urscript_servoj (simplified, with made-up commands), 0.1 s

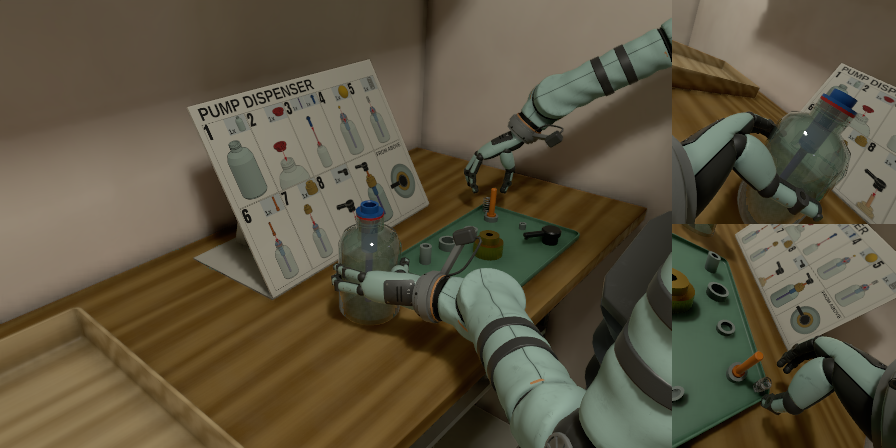R joints 44 68 -71 80 101 -26 -11, 499 -367 56, 0 1 -100, 87 49 0, 41, tips 13 13 104, 20 66 106, 6 66 105. L joints 10 13 -46 89 99 58 -26, 479 58 79, 79 -56 -24, -58 -81 0, 81, tips 13 17 99, 18 -82 106, 4 -81 107. Torso joints 357. Base. Camera 44 629 513, 58 -68 -45, -76 -64 -2
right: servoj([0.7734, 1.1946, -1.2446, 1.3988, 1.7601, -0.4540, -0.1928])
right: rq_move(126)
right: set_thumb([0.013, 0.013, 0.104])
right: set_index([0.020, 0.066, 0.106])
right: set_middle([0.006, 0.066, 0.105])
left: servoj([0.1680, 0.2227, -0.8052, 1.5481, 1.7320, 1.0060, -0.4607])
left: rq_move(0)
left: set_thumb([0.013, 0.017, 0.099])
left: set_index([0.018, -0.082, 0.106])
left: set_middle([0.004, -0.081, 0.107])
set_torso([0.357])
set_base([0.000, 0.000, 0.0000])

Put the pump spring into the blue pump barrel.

right: servoj([0.7716, 1.1888, -1.2469, 1.3944, 1.7487, -0.4481, -0.1894])
right: rq_move(127)
right: set_middle([0.005, 0.066, 0.105])
left: servoj([0.1681, 0.2225, -0.8054, 1.5470, 1.7311, 1.0061, -0.4595])
left: rq_move(29)
left: set_thumb([0.013, 0.010, 0.102])
left: set_index([0.018, -0.070, 0.107])
left: set_middle([0.004, -0.075, 0.107])
set_base([0.000, 0.000, 0.0001])
